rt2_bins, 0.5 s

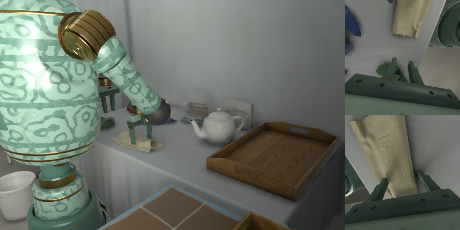R 385 -8 20, -1 1 -100, 100 -1 -1, 82. L 363 189 124, 0 0 -100, -100 0 0, 31. Base. Camera -334 -904 495, 68 66 -31, 68 -73 -5

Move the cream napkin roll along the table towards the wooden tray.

0 128 128 126 128 128 128 72 128 128 128 128 128 128 183 128 128 128
